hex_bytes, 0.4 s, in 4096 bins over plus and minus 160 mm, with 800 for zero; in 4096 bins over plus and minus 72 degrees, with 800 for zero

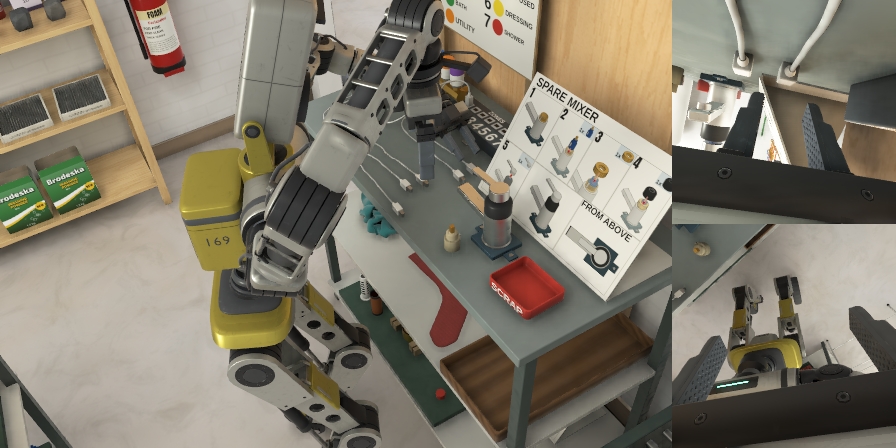R 54 625 817, 0 100 0, 5 0 -100, 110. L 199 1039 1318, 42 50 -76, 88 0 48, 36. Base. Camera 1085, -8 68 73, 99 12 0

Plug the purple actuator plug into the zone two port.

8008008008008008000008C37F9928825800815C67800800800
